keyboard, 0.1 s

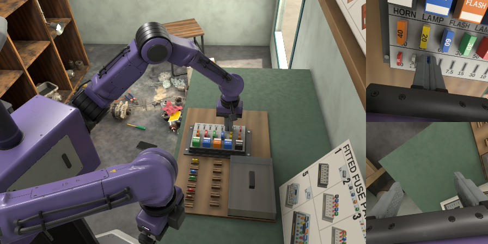R -80 612 299, 0 100 0, 48 0 88, 94. L 120 842 839, 0 100 0, -99 0 17, 4. Base. Camera 905, -5 69 72, 100 7 0

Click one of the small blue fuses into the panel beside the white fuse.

L> a1 z11
